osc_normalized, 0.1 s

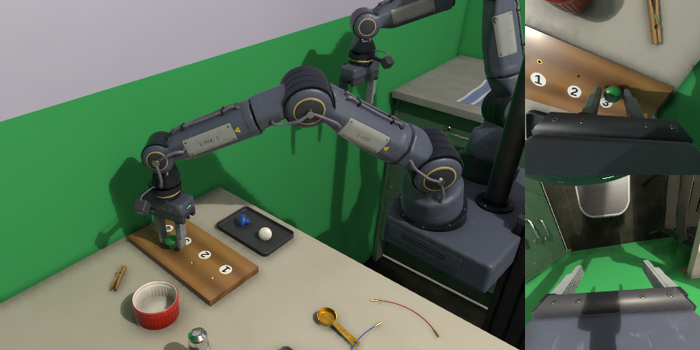R 373 58 204, 0 0 -100, 0 100 0, 110. L 412 660 44, 0 0 -100, 94 34 0, 41. Camera -351 1087 727, 63 -58 -52, -68 -73 -1

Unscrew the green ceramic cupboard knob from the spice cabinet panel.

[0.000, 0.000, 0.000, 0.000, 0.000, 0.000, -1.00, 0.000, 0.000, 0.000, 0.000, 0.001, -0.357, 0.26]
